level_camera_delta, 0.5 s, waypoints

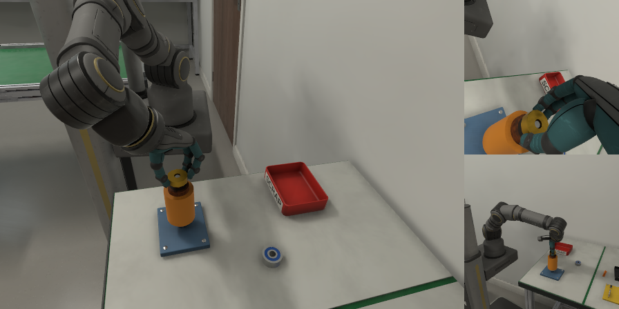R -79 327 360, 0 100 0, 74 0 68, 28, tips 13 19 105, 18 59 105, 4 60 105. Camera 467, 3 61 79, 100 -4 0

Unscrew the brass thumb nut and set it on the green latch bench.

R501500500500598500511t501492500i500508500m500507500
